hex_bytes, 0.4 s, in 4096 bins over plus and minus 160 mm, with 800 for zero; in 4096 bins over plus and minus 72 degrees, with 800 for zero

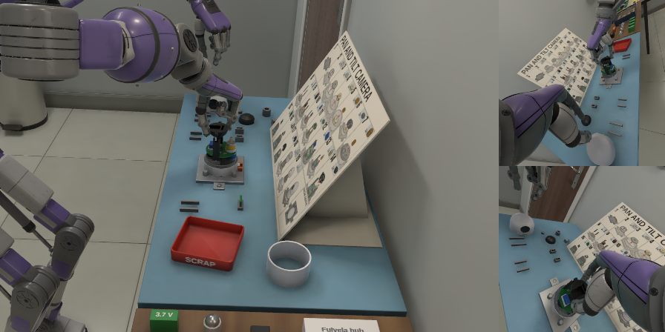R -35 525 939, 0 100 0, 84 0 55, 23, tips 15 20 124, 15 71 125, 6 45 63, -10 44 55. L -70 480 1207, 0 100 1, -70 0 71, 14, tips 15 -26 124, 16 -68 126, 6 -43 74, -10 -40 66. Base. Camera 633, 3 55 83, 100 -6 0

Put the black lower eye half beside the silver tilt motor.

7F28138278147FC7F1EC8800800800800800800800800800800800800800800800800800800D98800800800800800800800800800800800800800800800
